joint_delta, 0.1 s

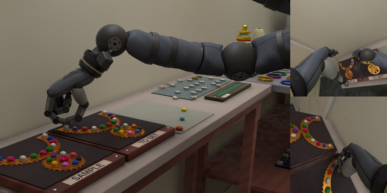R joints 66 8 -50 54 44 -65 9, 729 -46 31, 0 0 -100, 91 42 0, 0, tips 17 40 106, 19 51 107, 6 44 65, -10 42 58, -22 41 53. L joints 109 11 -70 71 67 -99 55, 611 11 365, 0 0 -100, -100 0 0, 96, tips 15 12 123, 21 -106 124, 4 -106 125, -13 -107 122, -28 -104 102. Torso joints 665. Camera 264 829 360, 29 -92 -25, -95 -31 4

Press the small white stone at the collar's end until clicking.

R486494497481492527493500t501502499i500498499m500500502r500500502l501500502 L499499500497500502498500
